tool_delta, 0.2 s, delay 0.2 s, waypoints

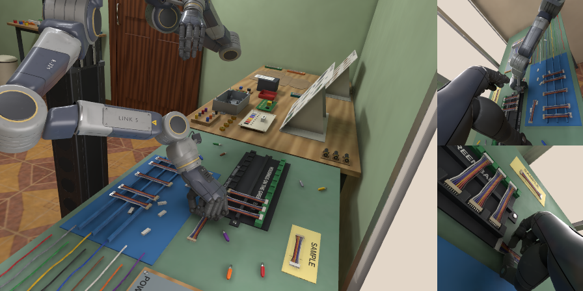R 29 491 590, -4 99 -17, 94 -2 -34, 3, tips 18 33 106, 19 58 108, 6 45 65, -10 42 58, -21 41 53. L -81 172 934, 1 97 -26, -6 26 96, 96, tips 15 12 123, 21 -106 124, 4 -106 125, -13 -107 122, -28 -104 102. Base. Camera 490, 5 44 90, 99 -12 0

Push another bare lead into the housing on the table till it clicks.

R500500500501500500502t500498500i500502500m500500500r499500499l500500500 L500500500500500501500 B500500501
